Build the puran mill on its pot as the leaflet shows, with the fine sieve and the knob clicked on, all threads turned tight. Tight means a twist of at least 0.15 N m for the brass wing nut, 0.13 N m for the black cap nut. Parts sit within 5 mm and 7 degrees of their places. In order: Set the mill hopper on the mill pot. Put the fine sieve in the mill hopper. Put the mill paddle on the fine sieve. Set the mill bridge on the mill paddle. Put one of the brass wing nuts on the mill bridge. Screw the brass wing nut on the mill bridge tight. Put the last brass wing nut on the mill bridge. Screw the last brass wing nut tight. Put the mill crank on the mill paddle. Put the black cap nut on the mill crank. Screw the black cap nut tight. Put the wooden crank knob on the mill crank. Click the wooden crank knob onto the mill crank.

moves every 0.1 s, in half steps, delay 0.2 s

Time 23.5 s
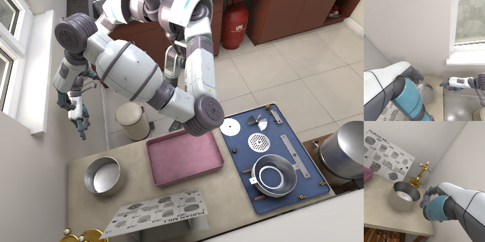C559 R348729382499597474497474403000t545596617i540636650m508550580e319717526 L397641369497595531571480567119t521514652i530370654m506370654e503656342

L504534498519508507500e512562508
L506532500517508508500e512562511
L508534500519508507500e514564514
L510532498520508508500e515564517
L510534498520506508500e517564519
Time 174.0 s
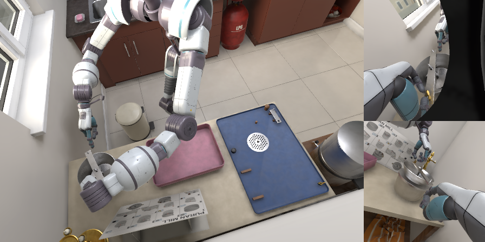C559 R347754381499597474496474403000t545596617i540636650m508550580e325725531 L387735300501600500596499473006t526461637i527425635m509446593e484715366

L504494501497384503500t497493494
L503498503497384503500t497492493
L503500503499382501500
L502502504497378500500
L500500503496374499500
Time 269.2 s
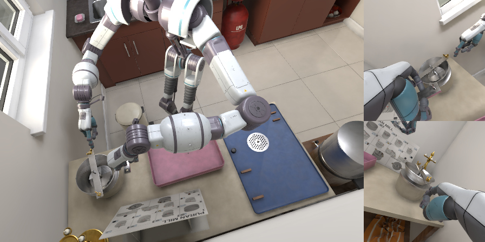C559 R347754381498597474496474403000t545596617i540636650m508550580e325725531 L410715323503600502595497530010t524464633i527424635m509444579e543678354

L384514517
L387520520
L390526520
L396536522
L410548522
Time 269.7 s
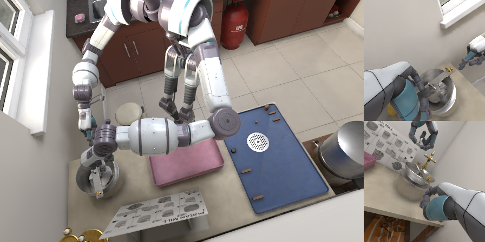C559 R347754381498597474496474403000t545596617i540636650m508550580e325725531 L384718327503600502595496530010t524464633i527424635m509444579e515684349

L431556520e441524507
L464552512
L489538503
L503520500
L503510500
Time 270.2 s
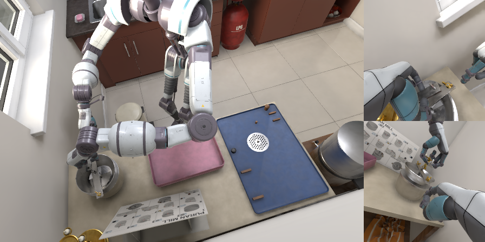C559 R347754381499597474496474403000t545596617i540636650m508550580e325725531 L366730331503600502595496531010t524464633i527424635m509444579e501690351

hold
L500500500
hold
L503500497
L506500494501498501500
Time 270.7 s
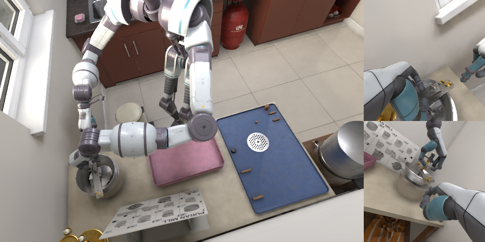C559 R347754381499597474496474403000t545596617i540636650m508550580e325725531 L366732331503600502595497531010t524464633i527424635m509444579e502691351

L507506493
L506514494500498503500
L504520496
L501524499
L500522500
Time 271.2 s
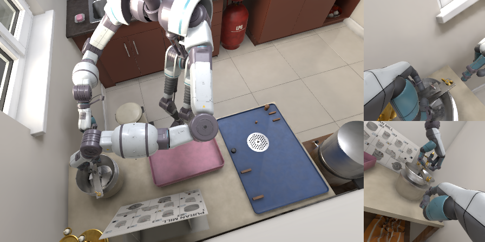C559 R347754381499597474496474403000t545596617i540636650m508550580e325725531 L367734329501600502595498532010t524464633i527424635m509444579e504692352

L500520503
L500514500
L500510500
hold
hold
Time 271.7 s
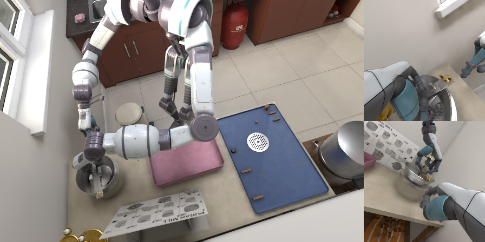C559 R347754381499597474496474403000t545596617i540636650m508550580e325725531 L367739329501600502595498532010t524464633i527424635m509444579e504694352

hold
L501502499t501495498i501505498
Lt501500500i500501500
Lt500501500i500499500
L500500500
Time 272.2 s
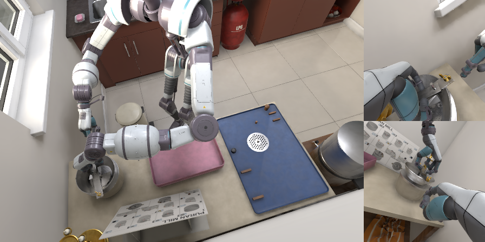C559 R347754381499597474496474403000t545596617i540636650m508550580e325725531 L367739329501600502595498532011t525464633i527423635m509444579e504694353

L500500500t500501500
Lt500502500i500499500
Lt500506501i499495499m500500501
Lt500510501i498489499m500501506
Lt499506500i498491500m500502509
Lt500501499i499496500m500502509
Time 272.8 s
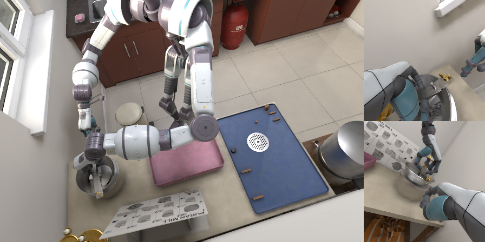C559 R347754381499597474496474403000t545596617i540636650m508550580e325725531 L367739329501600502595498532024t525473634i526414635m509445583e504694352

L500494500t500497499m500500507
L500484500i500501500m500499505
L500468500
L500454500
L500442500
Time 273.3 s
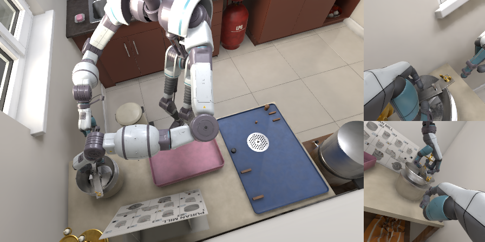C559 R347754381499597474496474403000t545596617i540636650m508550580e325725531 L367736329501600502595498532023t524472633i525412635m509445592e504693352

L499440501e495468487
L499446501
L499458499
L500478500
hold
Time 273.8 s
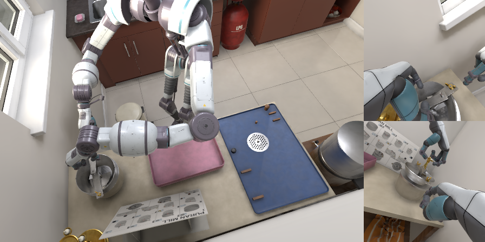C559 R347754381499597474496474403000t545596617i540636650m508550580e325725531 L367723329501600502595498532022t524472633i525413635m509445592e503687350

hold
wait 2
Lt500502505i499495507m499500506
Lt500513515i500482517m498496525
Lt502527520i501468518m497470551
Lt501534514i504469511m498442552
